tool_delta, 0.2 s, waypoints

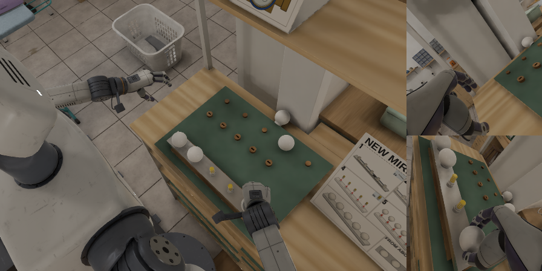R 34 941 314, -1 100 0, 0 0 100, 46, tips 14 16 124, 24 77 126, 6 78 125, -10 42 56, -22 41 52. L -264 886 740, 41 88 23, -77 47 -43, 71, tips 15 -4 124, 23 -90 125, 6 -90 125, -10 -40 66, -21 -39 60. Base. Camera 1022, -10 85 52, 99 12 0

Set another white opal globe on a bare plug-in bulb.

R499501501500499549485t501516498i499491499m500492498r500499500l501499501 L501500501500500500501t500501500i501500500r500500500l500500500 B500501500
